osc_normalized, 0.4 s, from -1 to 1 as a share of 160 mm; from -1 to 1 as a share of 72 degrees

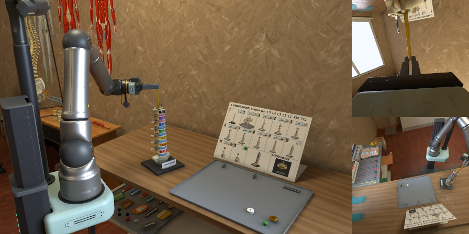R 477 222 398, 86 -51 2, 51 86 -2, 7. Base. Camera -198 -1058 754, 49 81 -33, 85 -52 -1

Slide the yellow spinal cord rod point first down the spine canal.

[0.000, 0.000, -0.385, 0.000, 0.000, 0.000, 1.00, 0.000, 0.000, 0.000]
